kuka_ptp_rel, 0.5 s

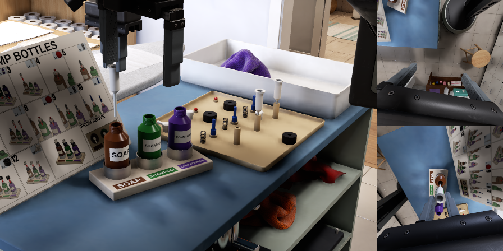R joints 108 -12 -121 57 -69 33 -91, 601 11 274, -1 0 -100, 95 -32 0, 26. L joints 147 52 -127 130 -78 31 -134, 389 361 404, 0 0 -100, -91 42 0, 110. Torso joints 877. Base. Camera 80 1046 650, 30 -86 -40, -94 -34 3

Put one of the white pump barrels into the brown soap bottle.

R: PTP_REL {A1 -0.71, A2 -0.57, A3 -0.50, A4 -0.85, A5 0.37, A6 -0.08, A7 -0.08}
R: GRIP(0.5)
L: PTP_REL {A1 0.01, A2 0.20, A3 -0.13, A4 -0.12, A5 -0.10, A6 -0.07, A7 -0.33}
